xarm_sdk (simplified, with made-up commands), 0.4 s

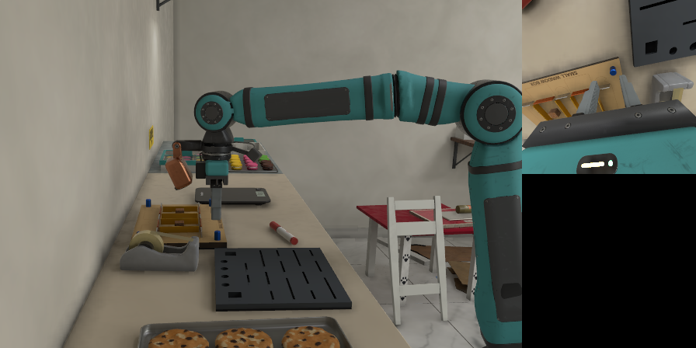R 588 -381 79, 0 0 -100, 33 94 0, 38. Base. Camera 999 682 404, -43 -88 -20, -90 43 3
arm.set_servo_cartesian([588.4, -381.1, 78.6, -179.9, 0.1, 160.6])
arm.set_gripper_position(290)
base.move(0.0, 0.0, 0.0)

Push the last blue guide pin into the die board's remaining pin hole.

arm.set_servo_cartesian([588.0, -437.2, 134.8, -180.0, 0.2, 160.6])
arm.set_gripper_position(389)
base.move(-0.1, 0.2, 0.0)
